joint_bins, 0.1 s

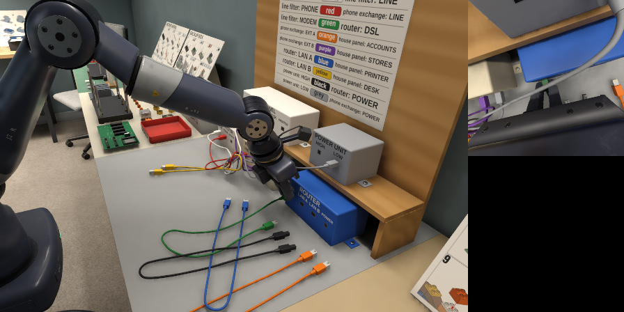R joints 15 47 67 10 42 -22, 680 -140 54, 43 1 -90, 1 -100 0, 13. Torso joints 372. Base. Camera 298 -643 486, 39 79 -48, 90 -44 1

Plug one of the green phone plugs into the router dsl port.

128 128 128 127 129 129 57 128 128 128 128
